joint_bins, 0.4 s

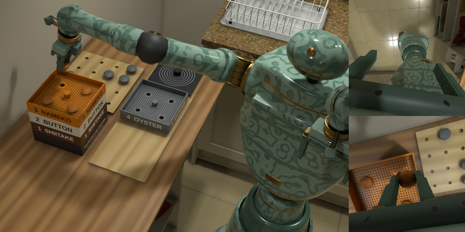R joints 128 26 96 64 -96 -83 10, 350 -745 236, 7 -25 -96, -96 -28 0, 33. L joints 138 41 -81 114 -97 136 -149, 308 162 377, 0 0 -100, 0 -100 0, 110. Torso joints 332. Base. Camera 1183 330 1327, -57 -41 -71, -62 78 5

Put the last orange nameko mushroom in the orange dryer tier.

113 124 138 134 136 140 122 71 128 128 128 128 128 128 128 255 128 128 128 128
